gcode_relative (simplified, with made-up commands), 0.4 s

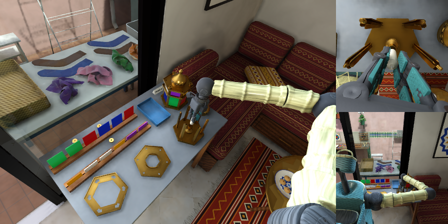R 598 -514 157, -1 0 -100, -15 -99 0, 19. Base. Camera 278 83 948, 42 -48 -77, -63 -76 13

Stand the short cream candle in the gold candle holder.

G91 G1 X-0.1 Y0.1 Z-26.4 A0.0 B0.0 C0.0 S16.2
